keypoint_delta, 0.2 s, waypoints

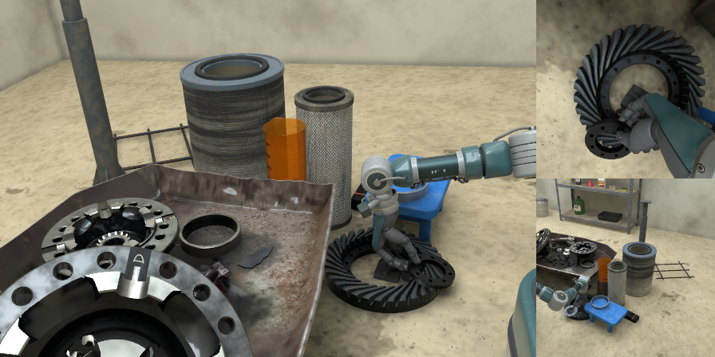R 279 771 974, 70 60 -39, -52 80 30, 9, tips 15 34 124, 24 58 125, 6 58 125, -10 40 64, -21 39 57. Camera 825, -3 48 88, 100 6 0

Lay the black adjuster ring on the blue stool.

R503462498495508504504493498t502521492i498491497m499490495r500500496l501501497
